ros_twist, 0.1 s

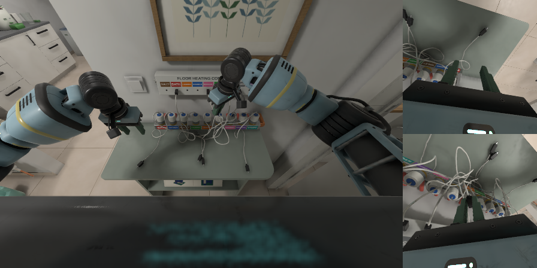R 536 -65 233, 18 16 -97, -67 74 0, 13. L 446 259 209, 19 0 -98, -1 100 0, 50. Base. Head 0 51. Camera 107 0 605, 63 0 -77, 0 -100 0

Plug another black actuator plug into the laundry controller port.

right_twist: {linear: {x: 0.116, y: -0.032, z: 0.069}, angular: {x: 0.05, y: -0.07, z: -1.51}}
right_gripper: {position: 0.000}
left_twist: {linear: {x: 0.000, y: 0.000, z: 0.000}, angular: {x: 0.00, y: 0.00, z: 0.00}}
left_gripper: {position: 0.050}
cmd_vel: {linear: {x: 0.000, y: 0.000}, angular: {z: 0.00}}
head: {pan: 0.00, tilt: 0.00}
